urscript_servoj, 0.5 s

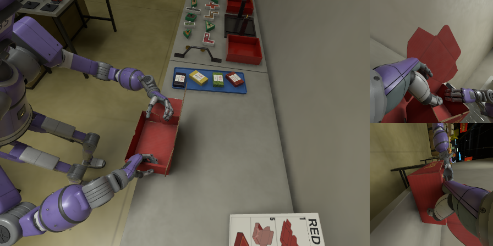R joints 73 41 -26 98 81 -61 -86, 622 -151 829, 70 15 -70, -14 99 7, 3, tips 16 42 122, 22 61 125, 4 61 124, -13 61 121. L joints 63 33 -25 87 124 -39 -7, 599 71 872, -6 -99 -13, -95 9 -29, 64, tips 19 -8 125, 21 -87 125, 4 -87 125, -12 -89 122. Torso joints 279. Base. Camera 739 -380 1528, -2 55 -83, 99 12 6
servoj([1.2701, 0.7106, -0.4487, 1.7187, 1.4166, -1.0709, -1.5035]) # right
rq_move(246) # right
set_thumb([0.016, 0.042, 0.122]) # right
set_index([0.022, 0.061, 0.125]) # right
set_middle([0.004, 0.061, 0.124]) # right
set_ring([-0.013, 0.061, 0.121]) # right
servoj([1.1013, 0.5793, -0.4336, 1.5260, 2.1667, -0.6795, -0.1186]) # left
rq_move(85) # left
set_thumb([0.019, -0.008, 0.125]) # left
set_index([0.021, -0.087, 0.125]) # left
set_middle([0.004, -0.087, 0.125]) # left
set_ring([-0.012, -0.089, 0.122]) # left
set_torso([0.279])
set_base([0.000, 0.000, 0.0000])

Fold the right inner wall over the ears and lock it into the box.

servoj([1.2615, 0.7039, -0.4363, 1.7033, 1.4565, -1.0671, -1.5468]) # right
rq_move(254) # right
set_thumb([0.019, 0.065, 0.110]) # right
set_index([0.020, 0.043, 0.118]) # right
set_middle([0.004, 0.053, 0.121]) # right
set_ring([-0.012, 0.058, 0.120]) # right
servoj([1.0970, 0.5712, -0.4301, 1.5140, 2.1709, -0.6867, -0.1310]) # left
rq_move(80) # left
set_thumb([0.015, -0.007, 0.125]) # left
set_base([0.000, 0.000, 0.0003])
